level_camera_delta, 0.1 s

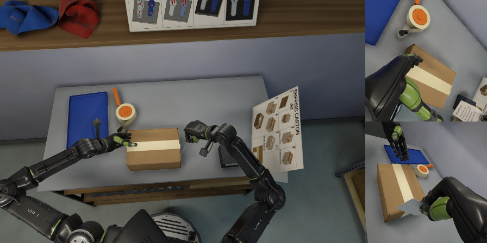R 36 973 388, -20 98 -3, -76 -14 63, 0, tips 15 40 124, 21 49 125, 4 53 125, -12 49 121, -28 48 109. L -215 1008 399, 92 39 9, 36 -72 -59, 96, tips 15 26 115, 21 -120 115, 4 -121 116, -12 -121 113, -28 -116 93. Base. Camera 1237, 1 90 44, 100 -1 0

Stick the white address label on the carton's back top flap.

R452499498506480518500t502511496i499496498m500496499r501499500l500500500 L500500500500500500500t500501500i500499500m500500500r500500499l500498499 B500500500
